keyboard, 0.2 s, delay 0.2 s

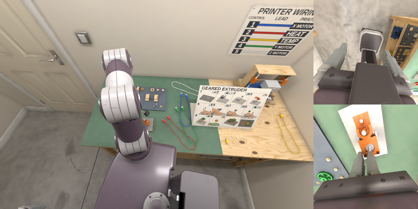R -136 785 377, 0 100 1, -19 1 -98, 12. L -465 636 -131, 0 100 0, 18 0 98, 94. Base. Head -79 58. Camera 1709, 0 85 53, 100 0 0

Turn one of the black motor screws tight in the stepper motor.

R> x5
